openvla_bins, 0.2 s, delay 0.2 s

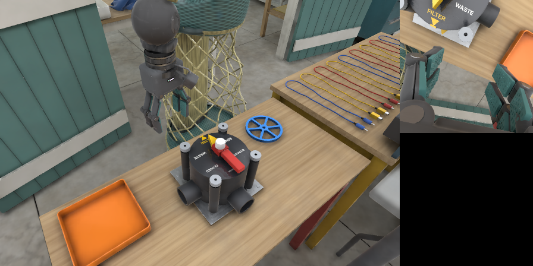R -80 -43 611, 0 71 70, -72 49 -50, 73. Camera 645, 0 -70 -71

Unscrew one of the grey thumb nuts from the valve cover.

139 142 133 128 176 177 103
